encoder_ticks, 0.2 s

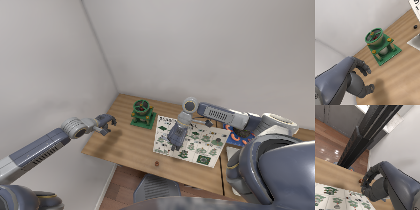R joints 60 65 -104 110 99 -86 -91, 270 -145 244, 1 1 -100, -79 61 0, 17, tips 15 30 124, 23 62 125, 6 62 125, -10 43 56, -22 42 51. L joints 75 70 -112 109 50 -41 23, 444 218 221, 0 -1 -100, -90 43 -1, 30, tips 15 -24 124, 24 -69 126, 6 -70 125, -10 -40 66, -21 -39 59. Torso joints 822. Base. Camera 108 -12 816, 61 -10 -79, -17 -99 0
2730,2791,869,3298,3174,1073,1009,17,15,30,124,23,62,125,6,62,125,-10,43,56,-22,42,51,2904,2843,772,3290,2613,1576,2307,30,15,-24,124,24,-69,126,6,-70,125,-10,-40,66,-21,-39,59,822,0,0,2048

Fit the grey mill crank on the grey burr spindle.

2709,2828,963,3310,3234,1073,1130,2,16,49,118,23,53,122,5,52,121,-10,44,56,-22,42,50,2904,2842,771,3289,2612,1577,2306,31,15,-24,124,23,-70,126,6,-69,125,-10,-41,66,-22,-40,59,822,0,0,2048
